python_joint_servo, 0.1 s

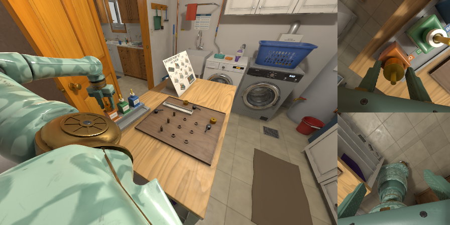R joints 128 32 -99 106 151 -110 108, 432 -115 261, 0 0 -100, 0 -100 0, 110. L joints 72 129 -82 99 130 -89 51, 142 671 125, -1 1 -100, 82 -57 -1, 47. Torso joints 303. Base. Head 55 39. Camera 129 70 489, 45 63 -63, 82 -57 0
right.servo_j([2.235, 0.555, -1.723, 1.855, 2.637, -1.915, 1.884])
right.gripper.move(0.110)
left.servo_j([1.253, 2.258, -1.437, 1.734, 2.273, -1.548, 0.882])
left.gripper.move(0.047)
torso.move(0.303)
base.move(0.000, 0.000, 0.000)
head.move(0.959, 0.683)

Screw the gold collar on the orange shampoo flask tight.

left.servo_j([1.114, 2.267, -1.409, 1.728, 2.320, -1.443, 1.319])
